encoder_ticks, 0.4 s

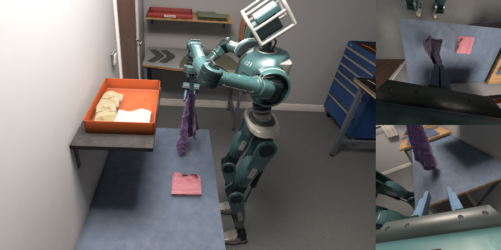R joints 60 76 -99 100 -20 42 -114, 382 -240 177, 16 87 -47, 98 -19 0, 40. L joints 107 20 -89 104 -74 101 75, 386 50 408, 1 14 -99, 16 98 14, 2. Torso joints 491. Base. Camera 463 1308 1028, -5 -83 -56, -100 2 6
2727,2909,923,3185,1821,2525,754,40,3266,2277,1034,3229,1205,3193,2898,2,491,0,0,2048

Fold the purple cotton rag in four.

2727,2909,923,3186,1821,2525,755,40,3274,2289,1028,3235,1208,3174,3033,0,491,0,0,2048
